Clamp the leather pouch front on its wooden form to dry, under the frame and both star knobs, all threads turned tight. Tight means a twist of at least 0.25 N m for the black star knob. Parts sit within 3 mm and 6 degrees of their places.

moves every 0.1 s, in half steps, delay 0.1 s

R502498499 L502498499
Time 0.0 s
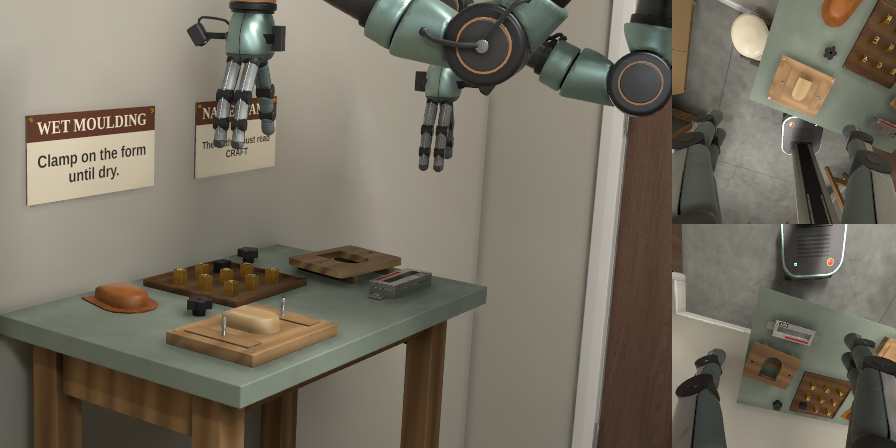C512 R545563702500600500474500403126t500425646i512574647m488574647e617529679 L475544610500600500526500597126t500575645i512426647m488426647e547513589

B501500503
B503500511
B507501521
B510501531
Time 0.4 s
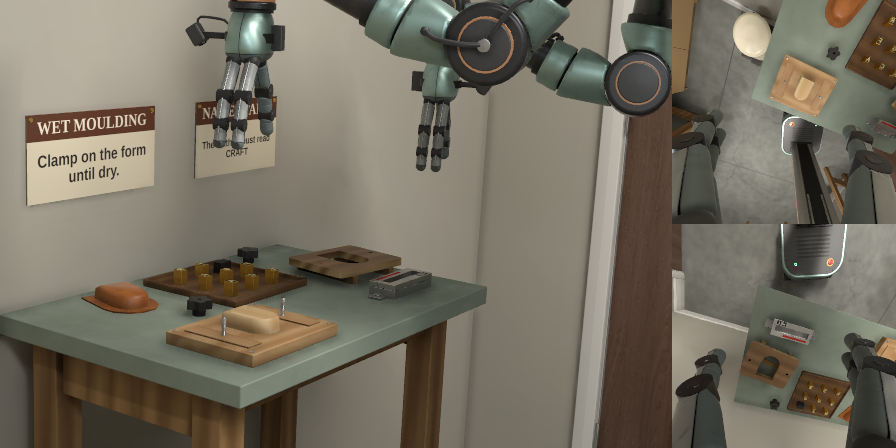C512 R542562700500600500476500403126t500425646i512574647m488574647e615529679 L475544607500600500524500597126t500575645i512426647m488426647e547512588

B513501541
B516502550
B518503558
L504498498 B520503565
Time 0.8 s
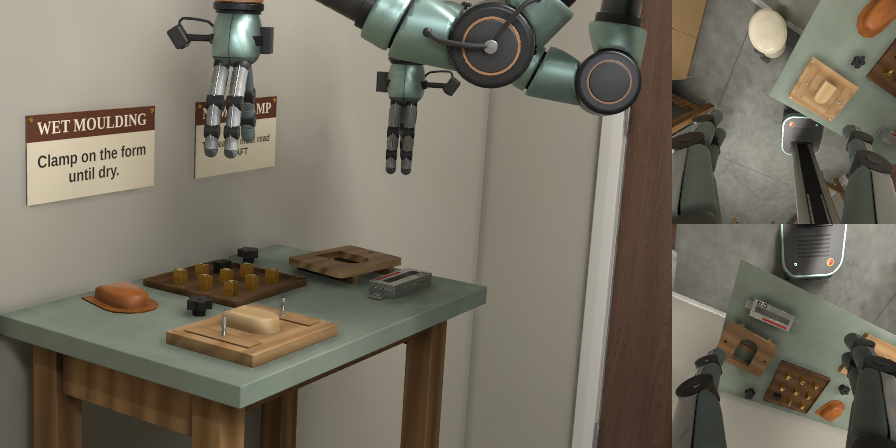C512 R527563689500600500489500401126t500425646i512574647m488574647e603529678 L472544588500600500511500599126t500575645i512426647m488426647e546512580

B522503571
B523503575
B524504578
B524504577
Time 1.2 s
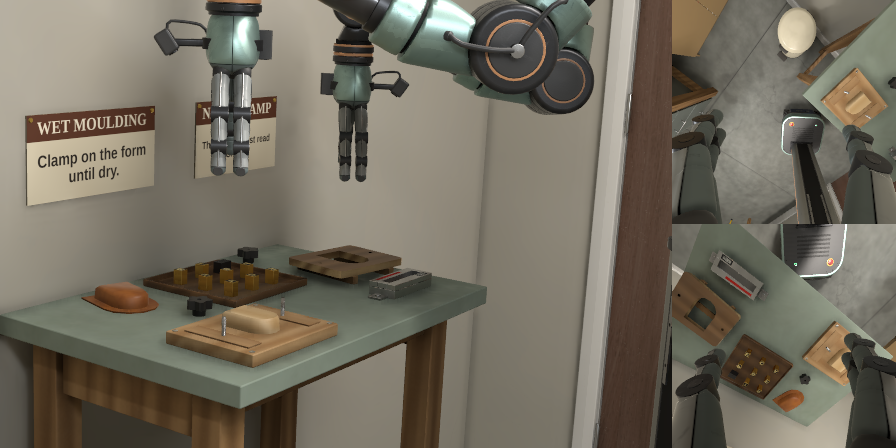C512 R505563666500600500512500401126t500425646i512574647m488574647e583529672 L474544555500600500489500599126t500575645i512426647m488426647e548513565

B524504579
B523503576
B522503572
B521503569
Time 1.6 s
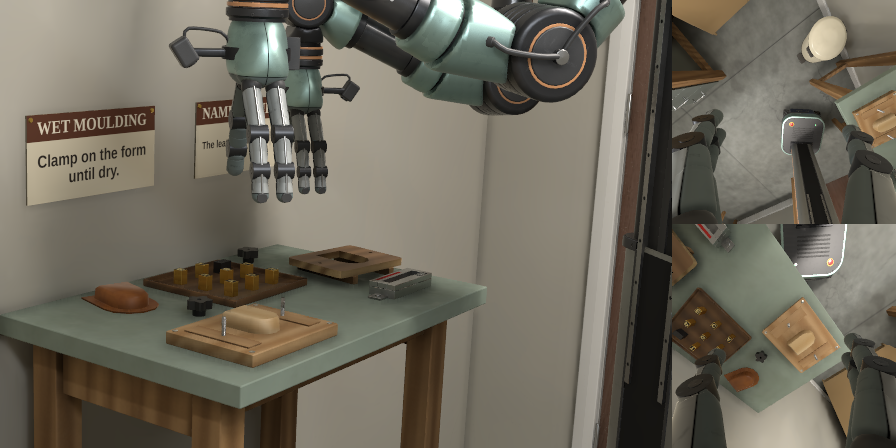C512 R490563641501600500532500405126t500425646i512574647m488574647e563529662 L482545526500600500468500595126t500575645i512426647m488426647e554513549

B519503564
B517502556
B515501546
B512501538
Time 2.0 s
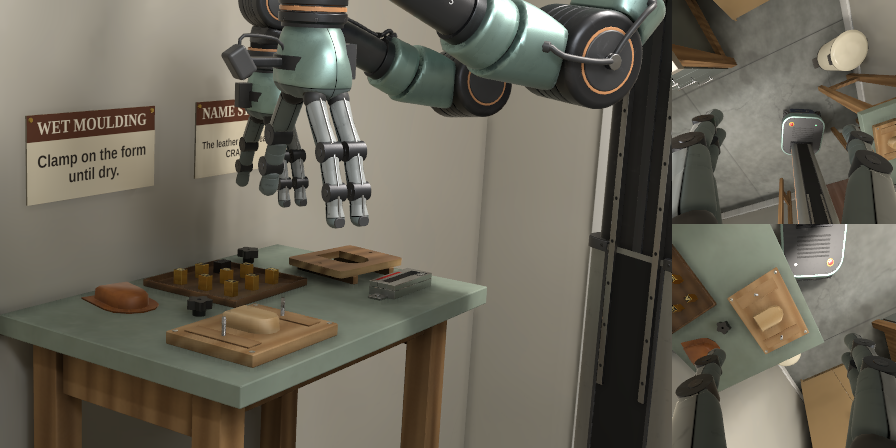C512 R480563612500600501551500414126t500425646i512574647m488574647e548529649 L498545498500600500449500586126t500575645i512426647m488426647e562513537

B508501528
B505501518
B503500508
hold
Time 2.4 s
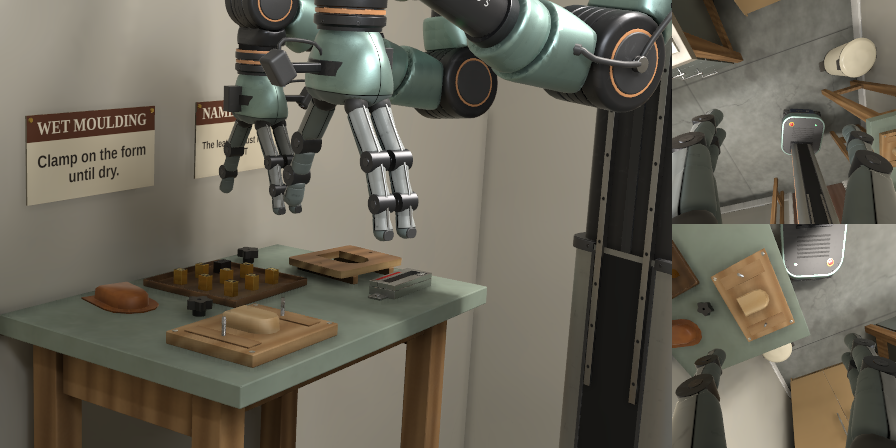C512 R478563601500600501558500418126t500425646i512574647m488574647e542529643 L504544489500600500442500582126t500575645i512426647m488426647e566513532

hold
hold
hold
hold
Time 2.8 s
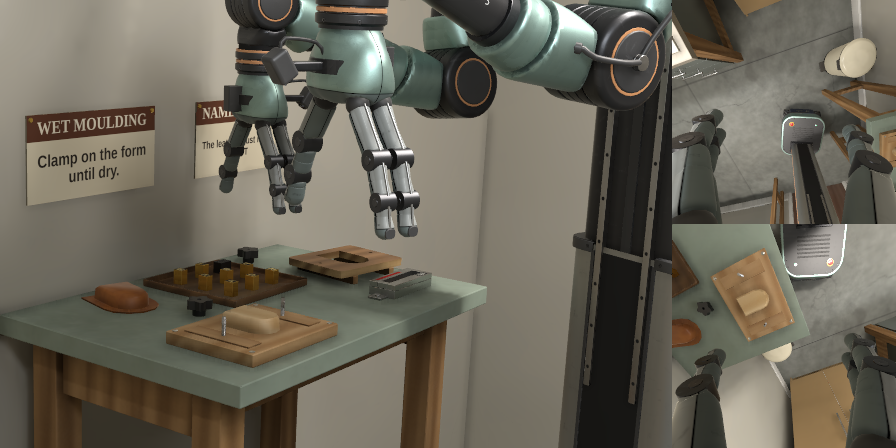C512 R478563602500600500558500418126t500425646i512574647m488574647e542529642 L504544490500600500442500582126t500575645i512426647m488426647e566513532

hold
hold
hold
R487508518t500507500i500493500m500493500
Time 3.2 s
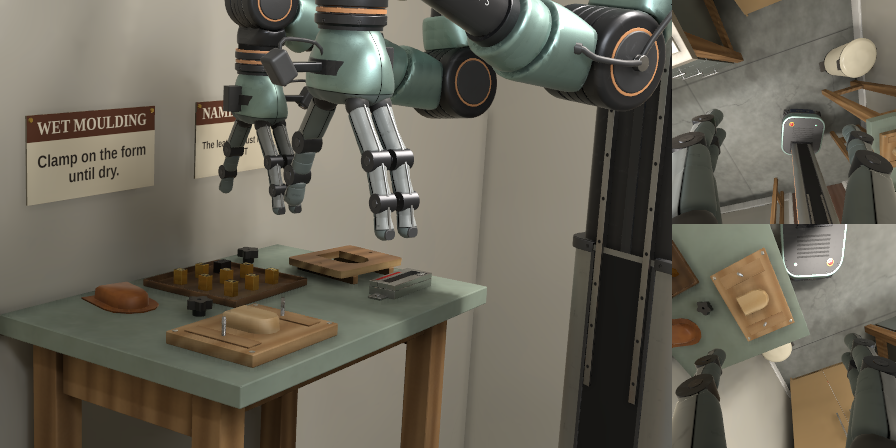C512 R478563602500600500558500418126t500425646i512574647m488574647e542529642 L504544489500600500442500582126t500575645i512426647m488426647e566513532

R471518538500498500500t500512500i500488500m500488500
R457526555t500511500i500489500m500489500
R447534565500498500500t500505500i500501500m500501500
R442536570t500505502i500497501m500497501
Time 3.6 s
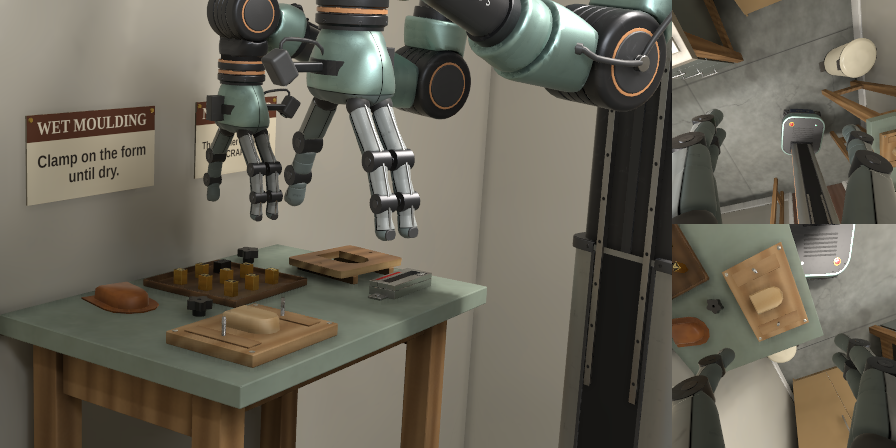C512 R471567610500600501559500419109t500436646i512562647m488562647e534530653 L504544489500600500442500582126t500575645i512426647m488426647e566513532

R441536572498496501500t500497500i500497500m500497500
R442534570t500501499i500497499m500497499
R443536572500498500500t500501498i500498499m500498499
R442536570500498500500t500506500i500497500m500497500
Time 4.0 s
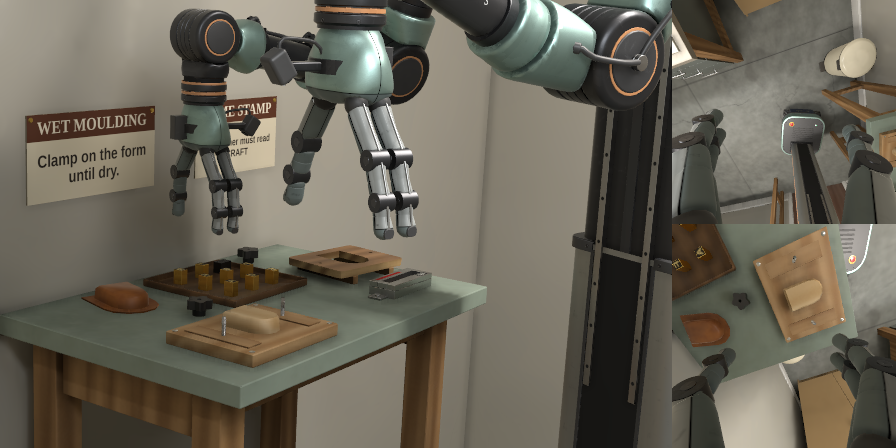C512 R457576626500600500560500420107t500437646i512561647m488561647e521525673 L504544490500600500442500582126t500575645i512426647m488426647e566513532

R442536570501496502500t500517502i500487502m500487502
R442534570499496503500t500502501i500497501m500497501
R440534571t500509501i500492501m500492501
R441536572500498500500t500492498i500506498m500506498
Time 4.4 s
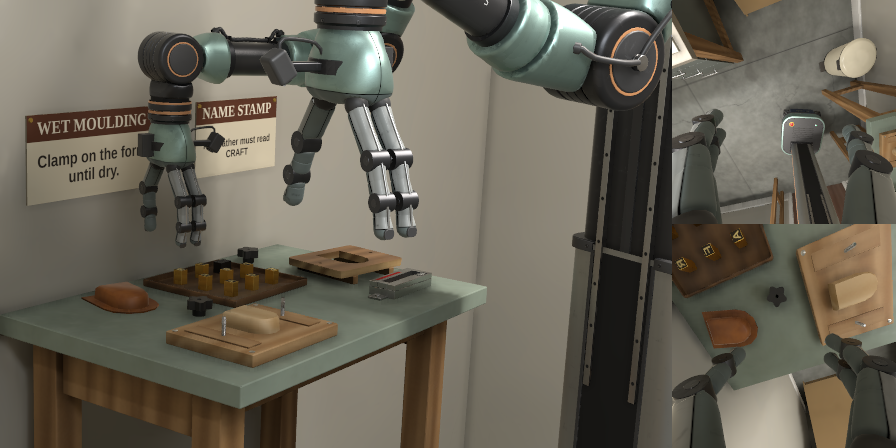C512 R444584641500600500562500422091t500446647i512554648m488554648e512519683 L504544489500600500442500582126t500575645i512426647m488426647e566513532

R444536569500496500500
R445536566
R452538558501498502500
R466544543i500501500m500501500
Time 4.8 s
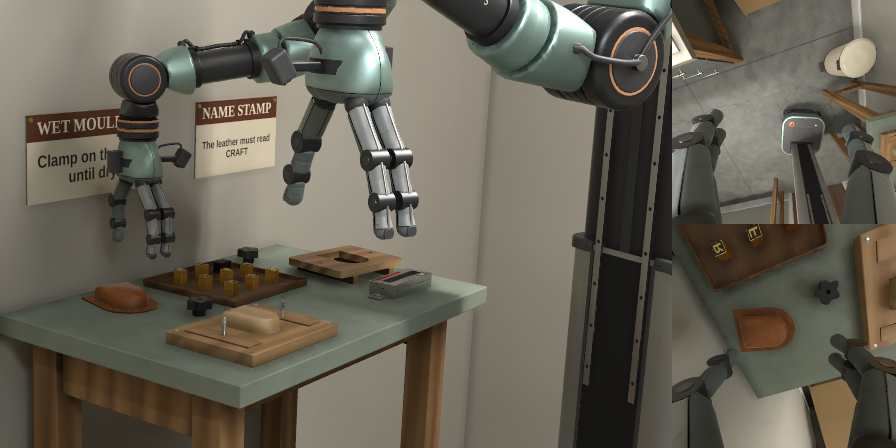C512 R431593656501600500564499423101t500440645i512559646m488559646e504514684 L504544490500600500442500582126t500575645i512426647m488426647e566513532

R483546523
R496544509
R503538501
R504522500
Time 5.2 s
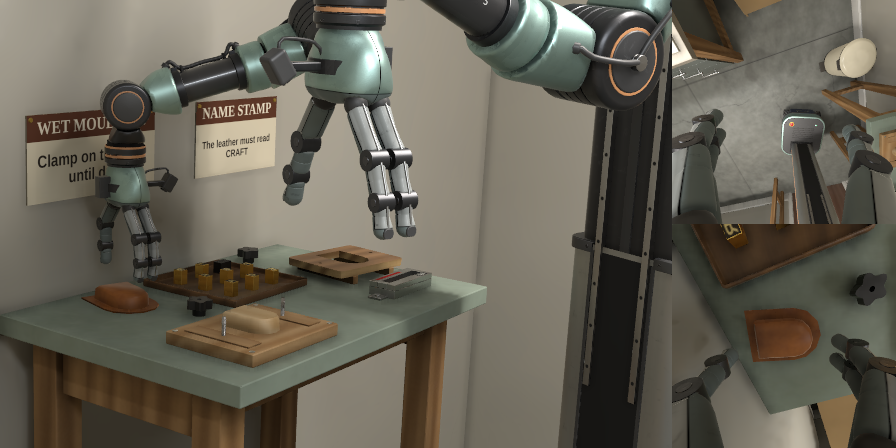C512 R427603661501600500564499423102t500440645i512559646m488559646e498514678 L504544490500600500442500582126t500575645i512426647m488426647e566513532

hold
hold
hold
hold
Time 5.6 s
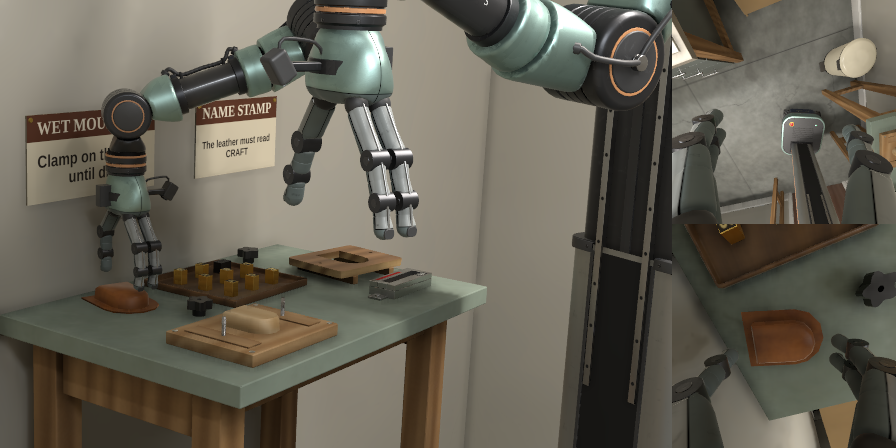C512 R427605661500600500564500423102t500440645i512559646m488559646e498514676 L504544490500600500442500582126t500575645i512426647m488426647e566513532

R504498498
R504500498t500505500i500495500m500495500
R502512499t500506500
R501526502i500494500m500494500
R503530501i500494500m500494500
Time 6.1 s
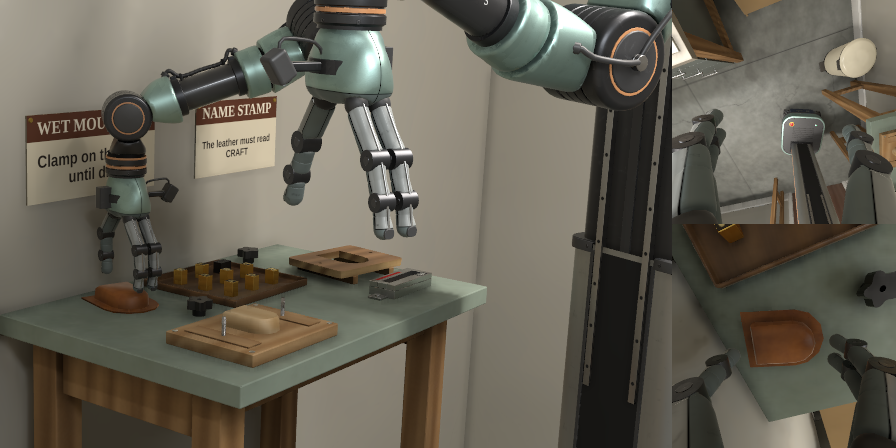C512 R427607661500600500564500423096t500443645i512556646m488556646e497514674 L504544490500600500442500582126t500575645i512426647m488426647e566513532

R502528499i500494500m500494500
R502514499t500501500i500494500m500494500
R503502501t500503500i500494500m500494500
Rt500504500i500494500m500494500
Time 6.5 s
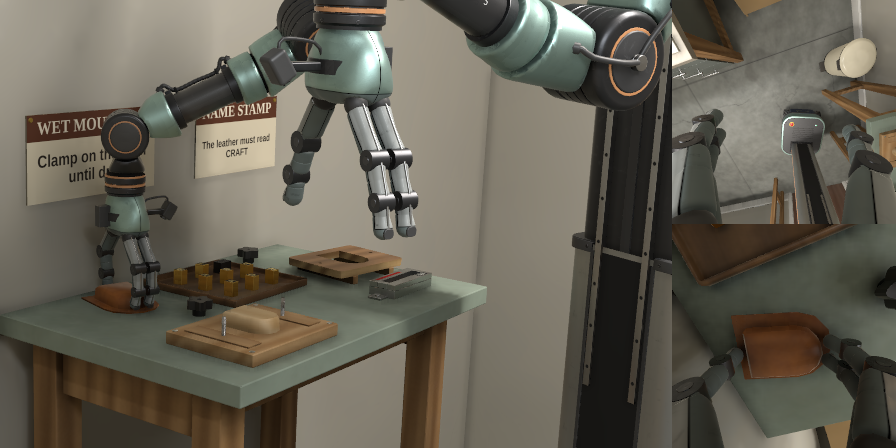C512 R426613661501600500564499423087t500446645i512550646m488550646e494513669 L504544489500600500442500582126t500575645i512426647m488426647e566513532

Rt500504500i500494500m500494500
Rt500504500i500495500m500495500
Rt500504500i500495500m500495500
Rt500501500i500499500m500499500
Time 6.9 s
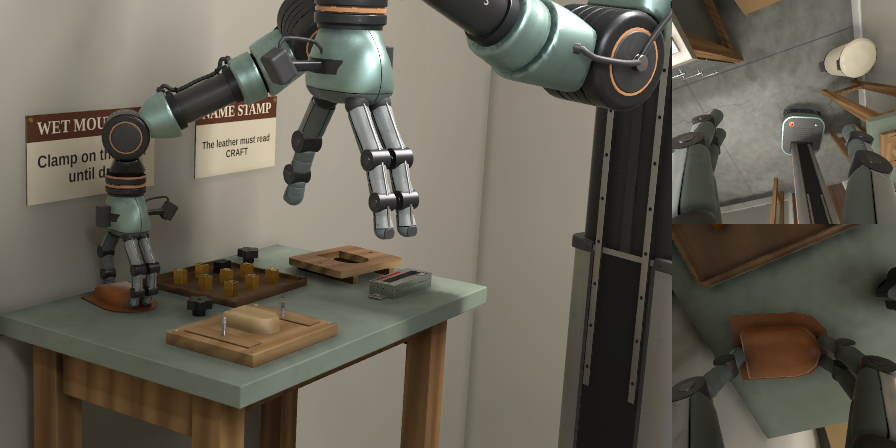C512 R427613661500600500564500423077t500449645i512543646m488544646e495513669 L504544490500600500442500582126t500575645i512426647m488426647e566513532

Rt500504500i500497500m500497500
Rt500508500i500495500m500495500
Rt500510500i500493500m500493500
hold
R503494501t500511500i500491500m500491500
R502490499
R504482498
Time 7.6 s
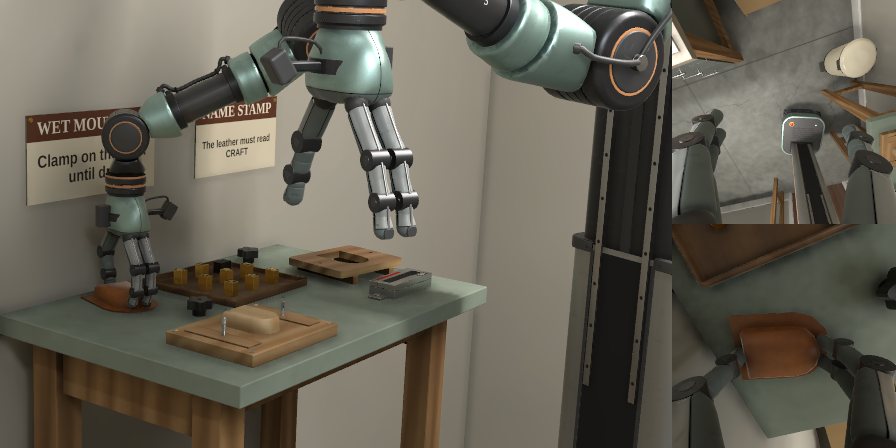C512 R427613661500600500564500423075t500450645i512542647m488543647e495513670 L504544490500600500442500582126t500575645i512426647m488426647e566513532

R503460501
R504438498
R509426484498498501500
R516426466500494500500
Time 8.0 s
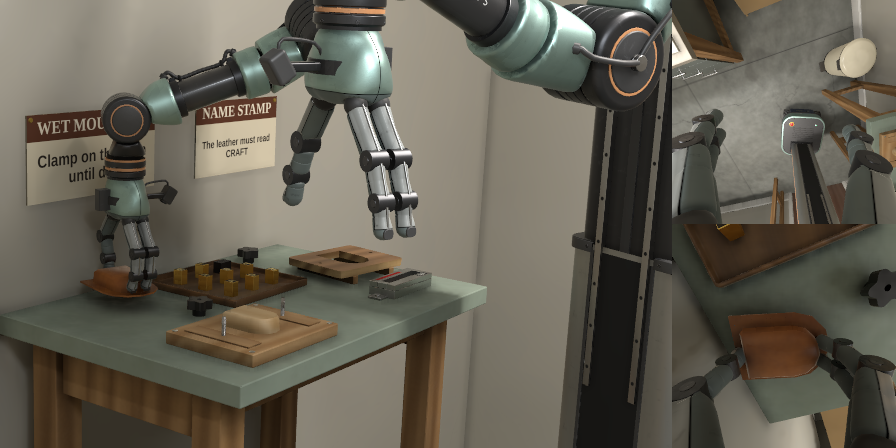C512 R426605661500600500564500423075t500450645i512542647m488542647e498514676 L504544490500600500442500582126t500575645i512426647m488426647e566513532

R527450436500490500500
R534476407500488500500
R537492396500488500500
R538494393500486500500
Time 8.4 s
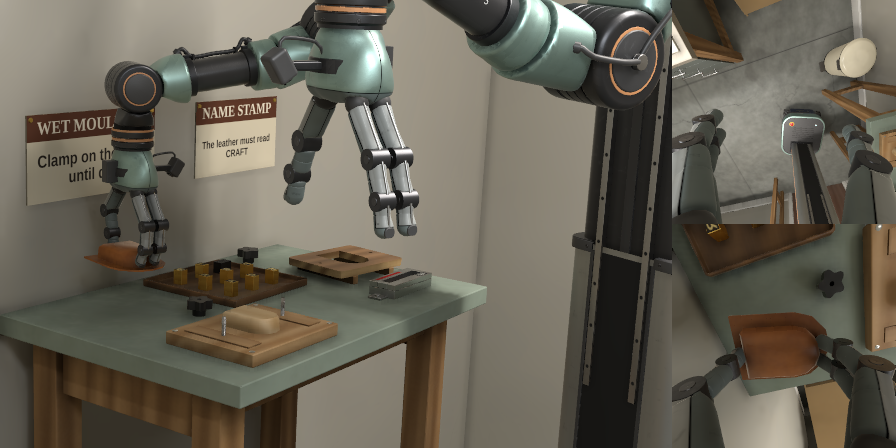C512 R431595648500600500569500428075t500450645i512542647m488542647e503517677 L504544490500600500442500582126t500575645i512426647m488426647e566513532

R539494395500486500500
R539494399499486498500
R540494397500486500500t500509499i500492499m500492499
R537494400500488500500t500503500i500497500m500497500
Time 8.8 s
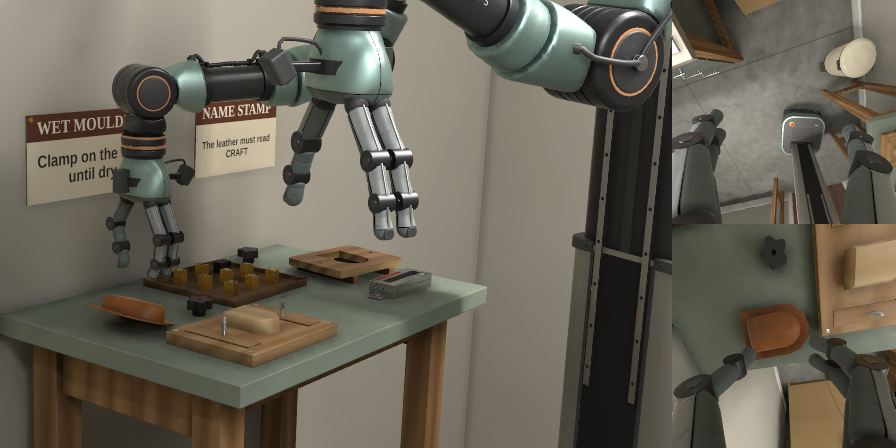C512 R439594625500600500576500435057t500460645i512535646m488535646e509523663 L504544489500600500442500582126t500575645i512426647m488426647e566513532

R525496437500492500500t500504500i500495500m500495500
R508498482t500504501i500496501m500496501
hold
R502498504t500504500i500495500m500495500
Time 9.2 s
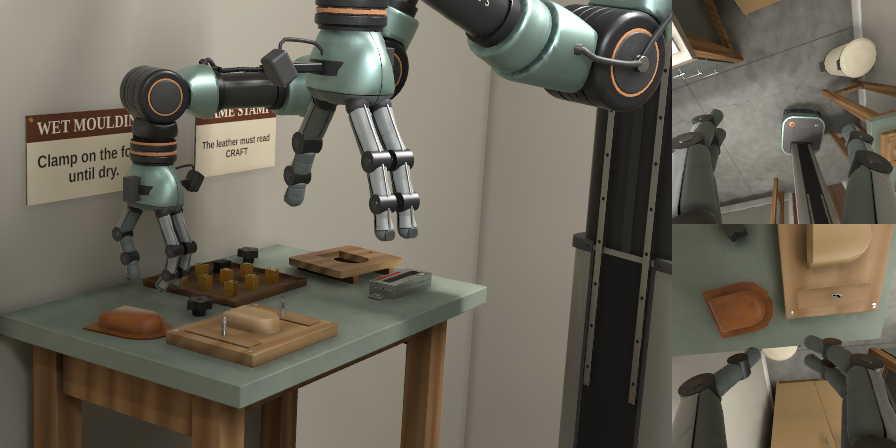C512 R444593611500600501580500440047t500466645i512529646m488530646e512525652 L504545489500600500442500582126t500575645i512426647m488426647e566513532

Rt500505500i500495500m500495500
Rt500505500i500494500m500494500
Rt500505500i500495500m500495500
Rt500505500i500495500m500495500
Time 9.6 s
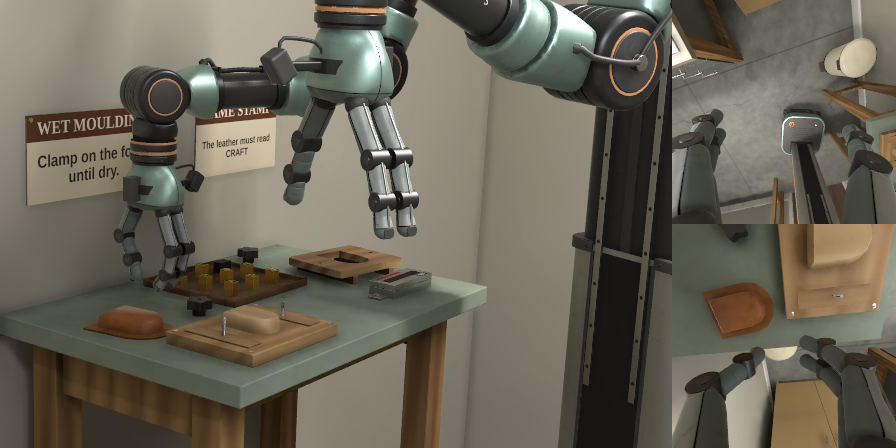C512 R444593611500600500580500440038t500470645i512525647m488525647e512525652 L504544490500600500442500582126t500575645i512426647m488426647e566513532

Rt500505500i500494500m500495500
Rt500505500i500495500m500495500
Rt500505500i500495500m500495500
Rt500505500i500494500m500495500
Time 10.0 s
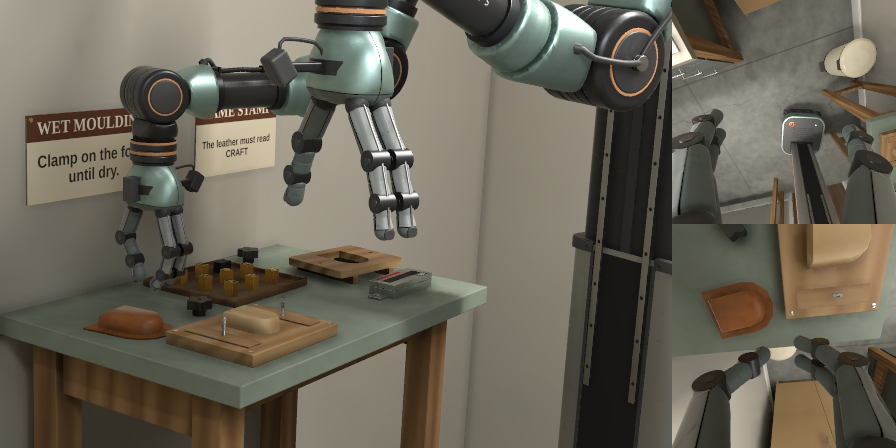C512 R444593611500600500580500440024t500477645i512518647m488519647e512525652 L504544489500600500442500582126t500575645i512426647m488426647e566513532

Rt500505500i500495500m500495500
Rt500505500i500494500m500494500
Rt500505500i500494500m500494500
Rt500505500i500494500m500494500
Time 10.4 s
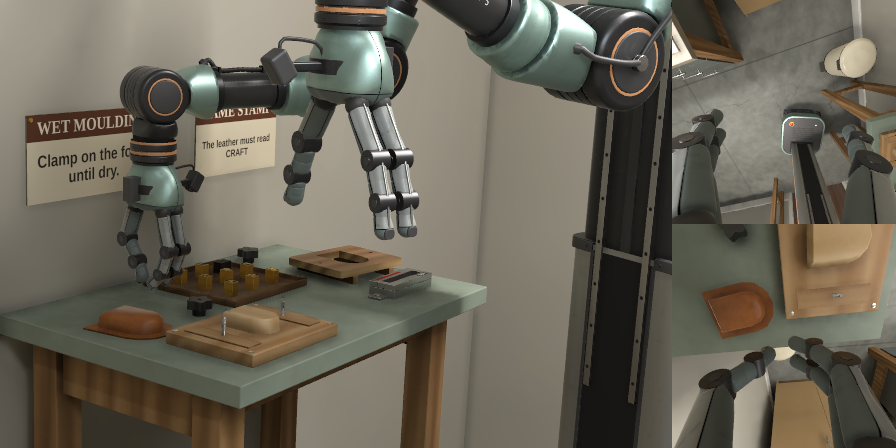C512 R444593611500600500580500440013t500483645i512512647m488513647e512525652 L504544489500600500442500582126t500575645i512426647m488426647e566513532

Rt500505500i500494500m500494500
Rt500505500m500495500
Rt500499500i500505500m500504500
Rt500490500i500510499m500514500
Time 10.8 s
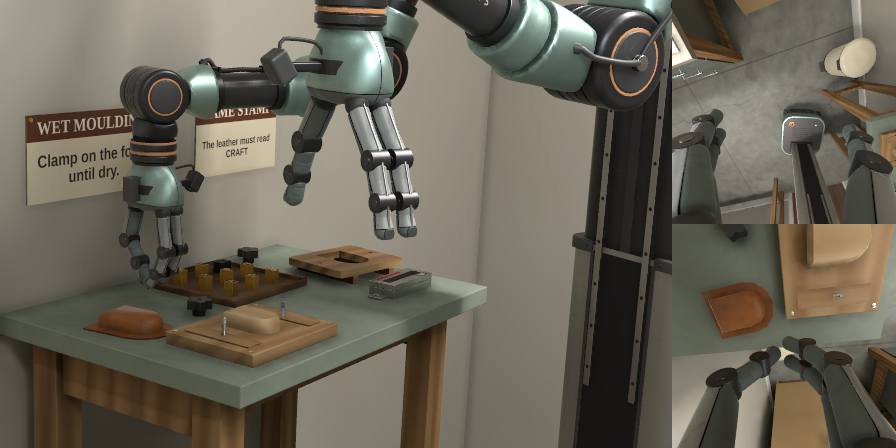C512 R444593611500600500580500440000t500489645i512506647m488506647e512525652 L504544489500600500442500582126t500575645i512426647m488426647e566513532

Rt500481500i500516499m500521499
Rt500477500i500521500m500525500
Rt500474500i500526501m500528500
Rt500476501i500532501m500524501
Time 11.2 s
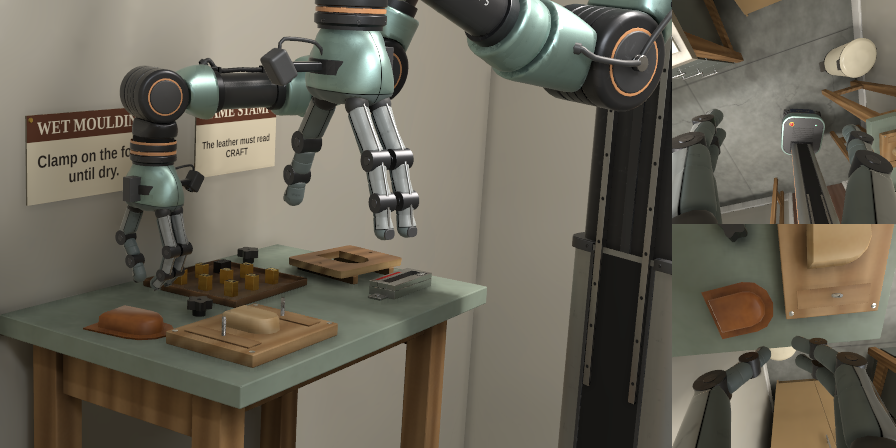C512 R444593611500600500580500440031t500473646i512519646m488524647e512525652 L504544489500600500442500582126t500575645i512426647m488426647e566513532

Rt500471500i500527501m500529500
Rt500470499i500532499m500531499
Rt500475499i500523500m500526499
hold
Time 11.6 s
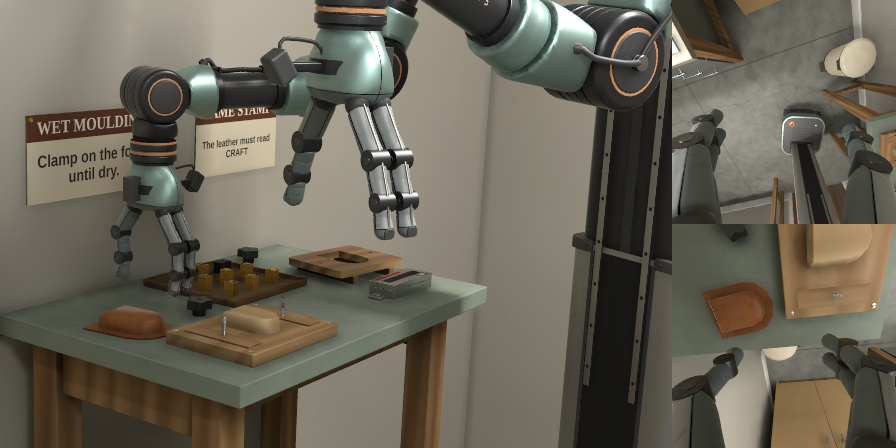C512 R444593611500600500580500440098t500440647i512554648m488557648e512525652 L504544489500600500442500582126t500575645i512426647m488426647e566513532

Ri500508499m500507499
Ri500506499
Rt500499500
hold
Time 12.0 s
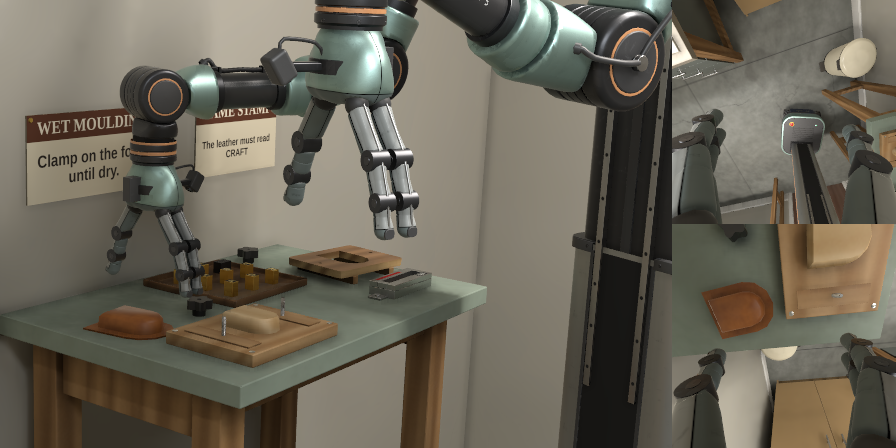C512 R444593611500600500580500440126t500425646i512571647m488573647e512525652 L504544489500600500442500582126t500575645i512426647m488426647e566513532

hold
hold
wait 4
R491500525500494500500t500505500i500495500m500495500
R479502550500486500500t500512500i500488500m500488500
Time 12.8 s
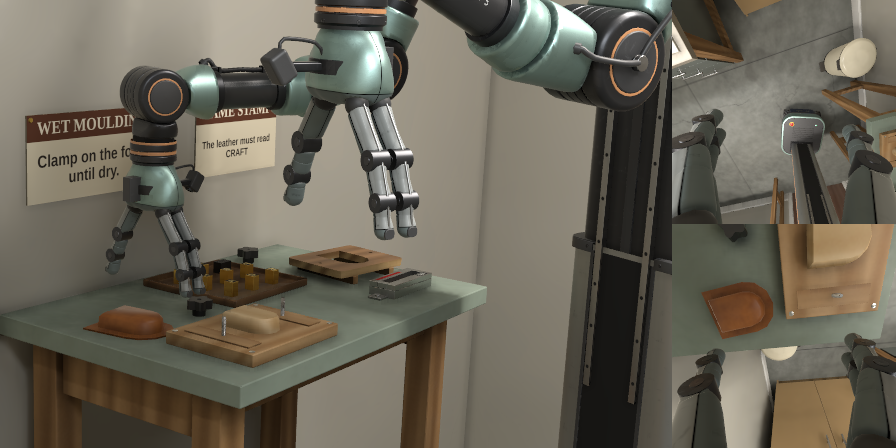C512 R444593611500600500580500440126t500425646i512574647m488573647e512525652 L504544489500600500442500582126t500575645i512426647m488426647e566513532

R470504571500482500500m500488500
R468508579500482500500t500510499i500491499m500496499
R473516564498484501500t500502500m500496500
R485520540498490501500t500499500i500498500m500498500
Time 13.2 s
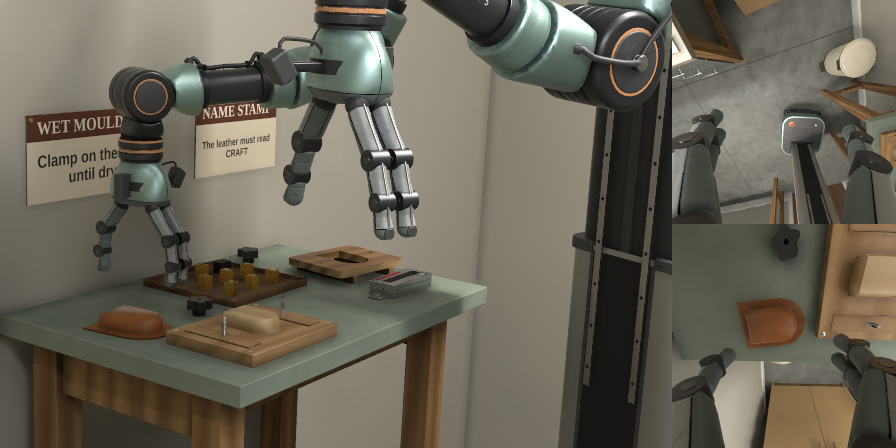C512 R438595625500600500587500450108t500437646i512562647m488562647e508522662 L504544489500600500442500582126t500575645i512426647m488426647e566513532

R495512516t500499500
Rt500502499
Rt500504501i500496501m500496501
R503498501t500502500i500499500m500499500
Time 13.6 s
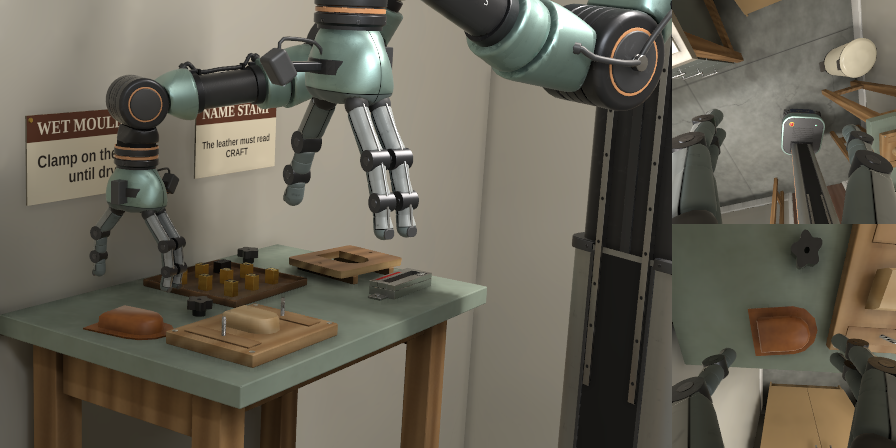C512 R436598630500600500589500454105t500438646i512560647m488560647e506521664 L504544489500600500442500582126t500575645i512426647m488426647e566513532

Rt500505501i500496501m500496501
Rt500500499i500502499m500501499
hold
hold
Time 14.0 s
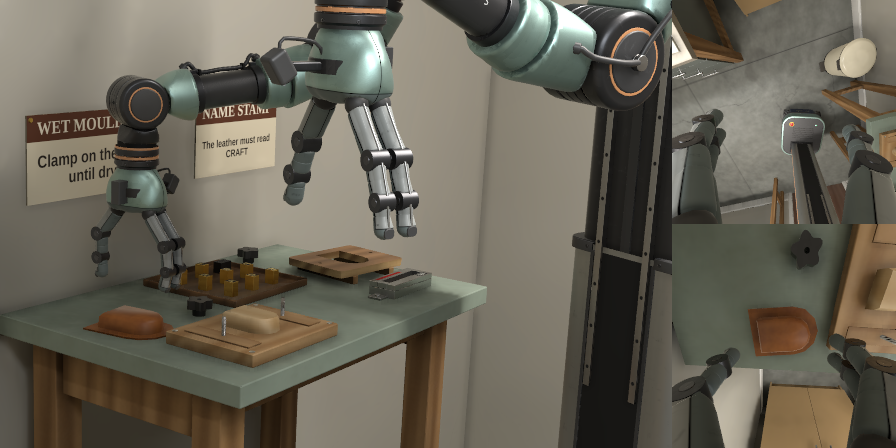C512 R436598630500600500589500454100t500441646i512558647m488558647e506521664 L504544490500600500442500582126t500575645i512426647m488426647e566513532

Rt500499500i500501500
Rm500501500
R504496500
R504494500
hold
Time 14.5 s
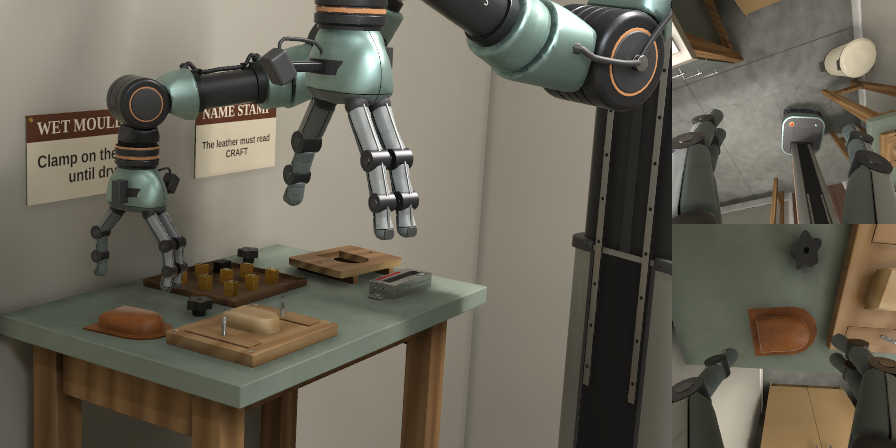C512 R436598630500600500589500454103t500439646i512560647m488560646e506521664 L504544489500600500442500582126t500575645i512426647m488426647e566513532

hold
hold
R503518501t500505500i500495500m500494500
R503536501498498501500
R502542499t500505500i500495500m500494500
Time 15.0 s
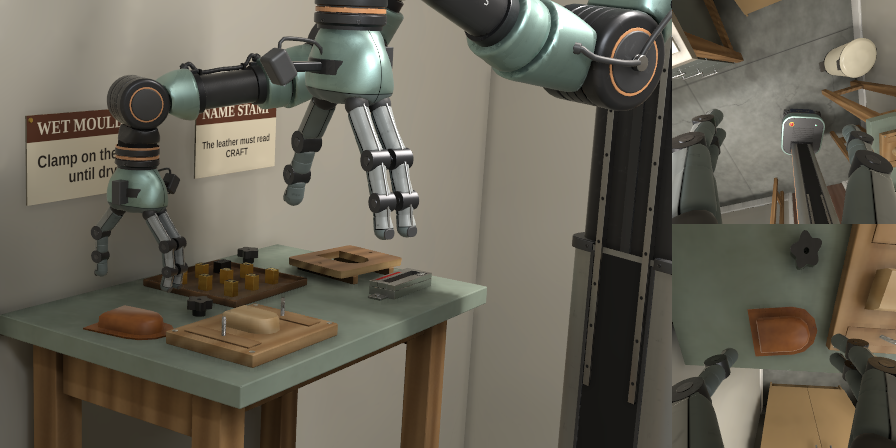C512 R436599630500600500589500454102t500440646i512559647m488559646e506521664 L504544490500600500442500582126t500575645i512426647m488426647e566513532

R502542499498498501500i500495500m500494500
R504542500497500499500i500495500m500494500
R504538500496500500500t500502500i500495500m500494500
R503520501t500503500i500495500m500494500
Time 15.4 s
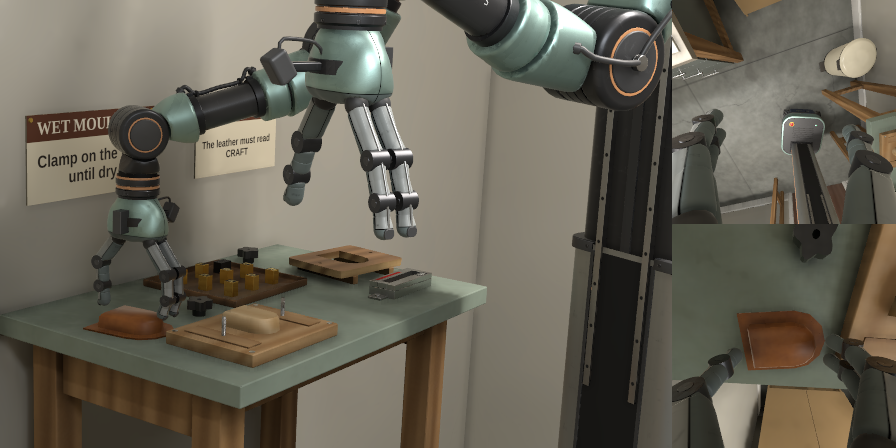C512 R436609630500600498589499455090t500445646i512552647m488551646e505521660 L504544489500600500442500582126t500575645i512426647m488426647e566513532

Rt500504500i500495500m500494500
Rt500504500i500495500m500494500
Rt500504500i500495500m500494500
Rt500504500i500495500m500494500
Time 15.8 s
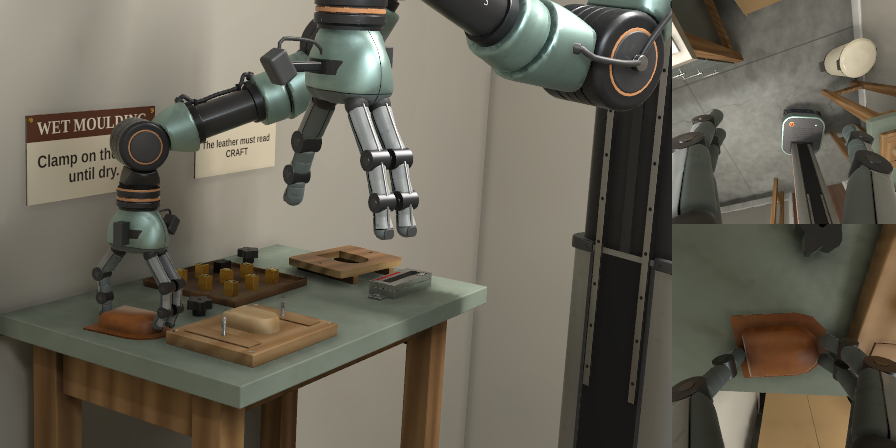C512 R436612630500600497589498455081t500448646i512547646m488545646e504521659 L504544490500600500442500582126t500575645i512426647m488426647e566513532

Rt500499500i500495500m500500501
Rt500499500i500495500
Ri500495500
Rt500505500i500499500m500498500
R503496501t500509500i500498500m500496499
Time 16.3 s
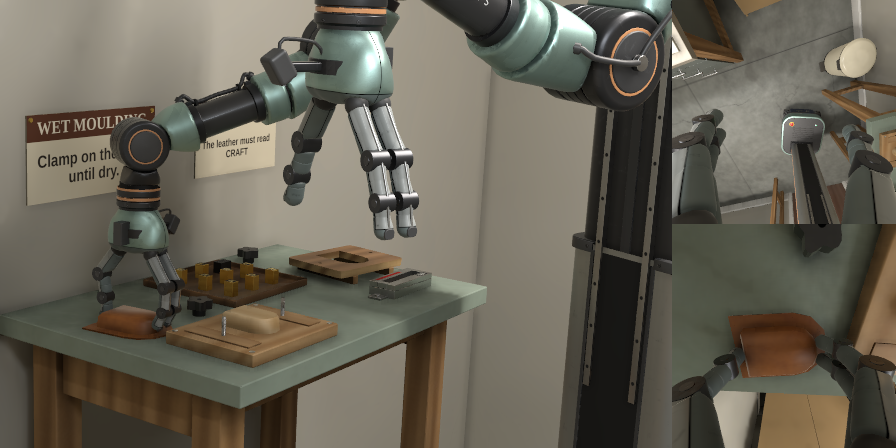C512 R436612630500600497589498455078t500448645i512541647m488544647e504521659 L504544489500600500442500582126t500575645i512426647m488426647e566513532

R502490499t500513500i500495500m500493499
R502482499i500493499m500493499
R503468501t500511500i500491500m500491500
R503452501
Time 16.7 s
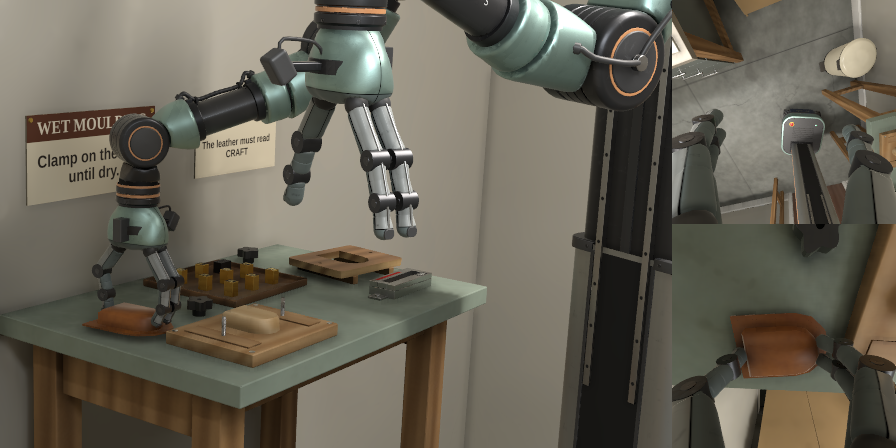C512 R436610630500600497589499455075t500451645i512542647m488543647e505521660 L504544489500600500442500582126t500575645i512426647m488426647e566513532

R503438501
R503432501i500491499
R501438502
R503454501
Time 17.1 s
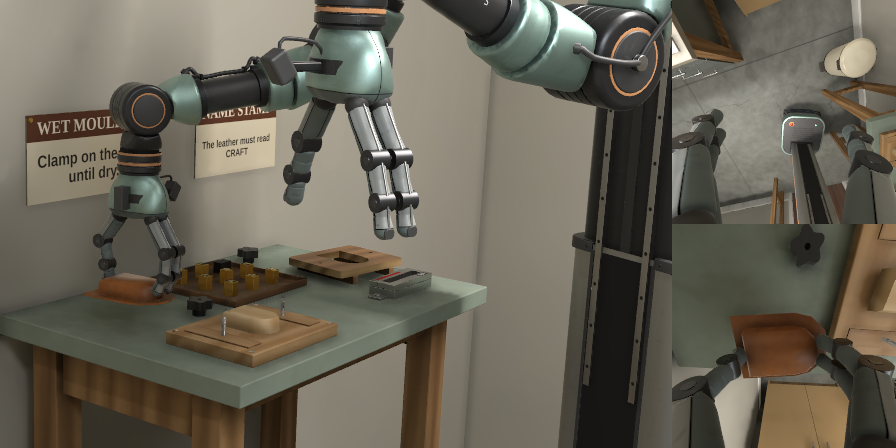C512 R436598630500600497589499455074t500451645i512542647m488543647e507521666 L504544490500600500442500582126t500575645i512426647m488426647e566513532

R502474499
hold
hold
hold
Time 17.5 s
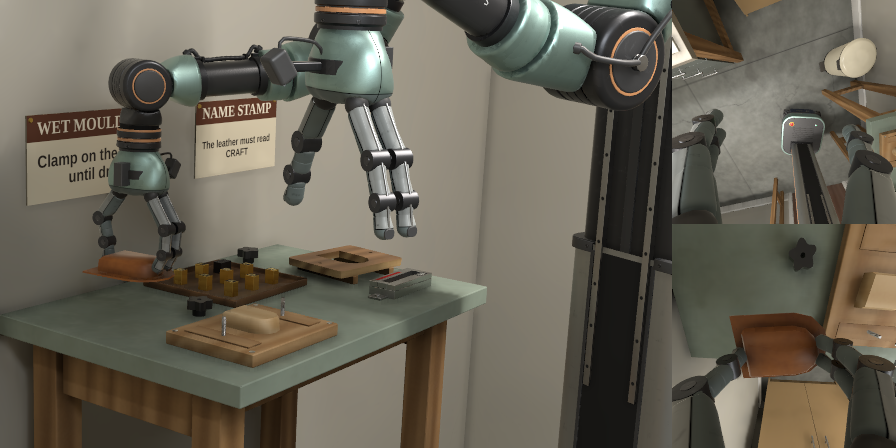C512 R436592630500600497589499455074t500451645i512542647m488543647e507521668 L504544490500600500442500582126t500575645i512426647m488426647e566513532

B499500499
B491499491
B476498478
B460497466
